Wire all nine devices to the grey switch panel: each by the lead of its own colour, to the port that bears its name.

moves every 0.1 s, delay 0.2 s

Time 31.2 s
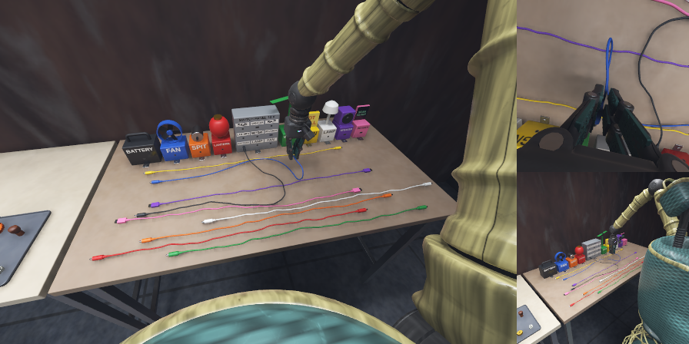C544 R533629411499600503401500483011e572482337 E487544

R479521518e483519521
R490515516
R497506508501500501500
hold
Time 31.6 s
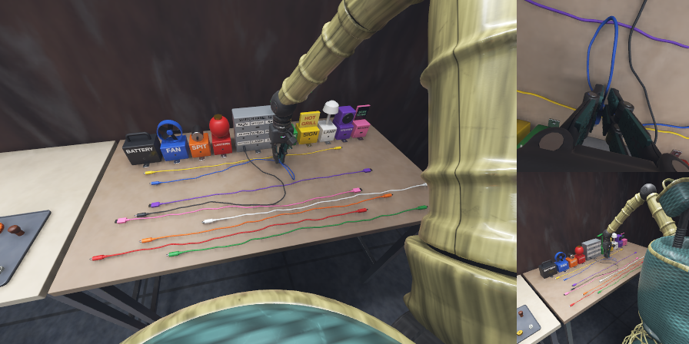C545 R521638417500600503402501481011e562490346 E487544

hold
hold
R500500503
R495500515
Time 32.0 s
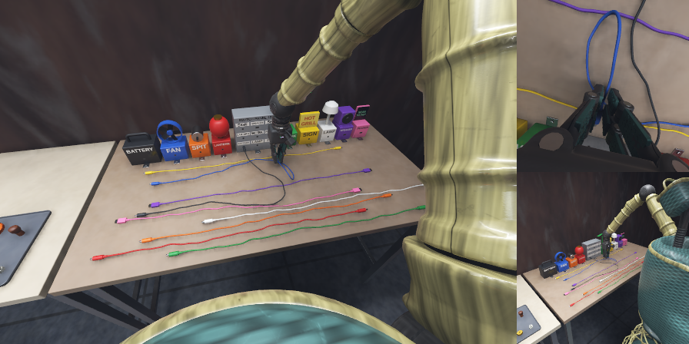C544 R521639418499600504402500480011e561492348 E487544

R491499528
R491500529
R494500522
R497499513
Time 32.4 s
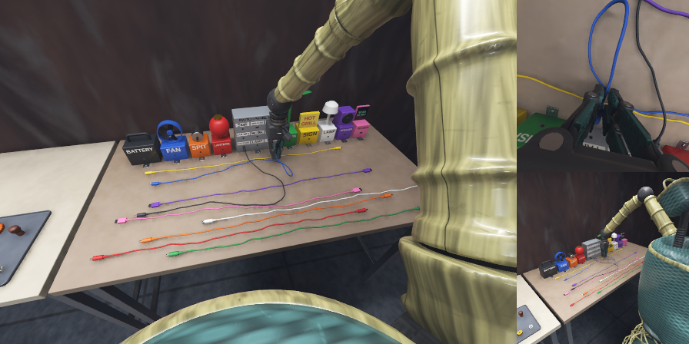C545 R518639426499600503402500480011e560495351 E487544

R498499509502500500500
R498500508504500501500
R498500508507500502500
R498499509507500501500
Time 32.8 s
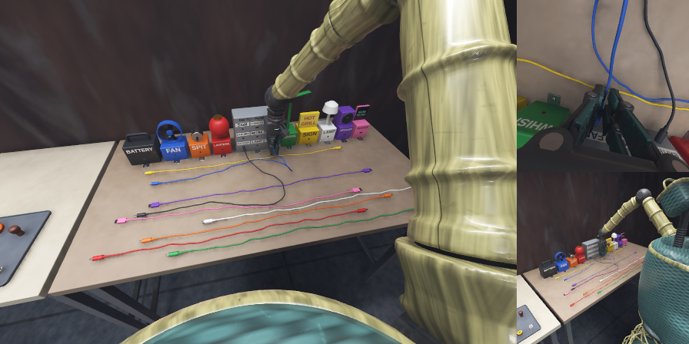C544 R517639432499600505402500481011e559498354 E487544

R497498511505500501500
R497498509504500501500
hold
hold
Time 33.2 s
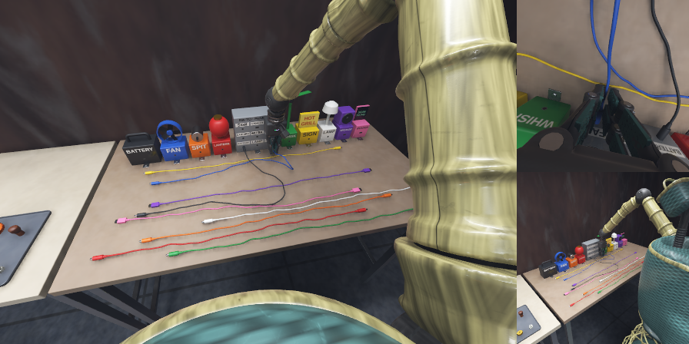C544 R517639434498600510402500481011e558498354 E487544

R499499503
R500499499
R500499498
hold
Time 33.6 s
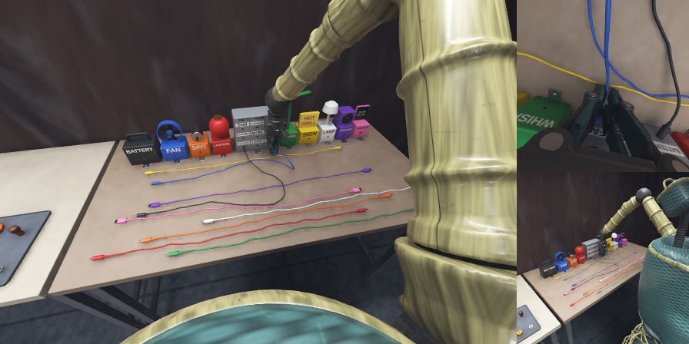C544 R517639434498599511402500481011e557497353 E487544

hold
R500499500500500500500
hold
hold
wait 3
